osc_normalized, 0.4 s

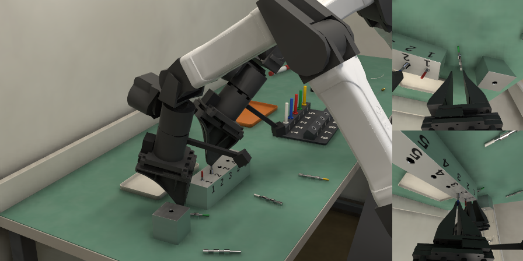R 463 88 881, 48 41 -77, -65 76 0, 3. L 485 180 838, 26 -6 -97, -24 96 -12, 24. Camera 87 997 1354, 38 -84 -39, -91 -41 -1

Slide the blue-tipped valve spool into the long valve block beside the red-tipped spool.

[0.001, 0.001, -0.060, 0.003, -0.003, 0.000, 0.98, 0.000, 0.000, 0.000, 0.000, 0.000, 0.000, 0.37]
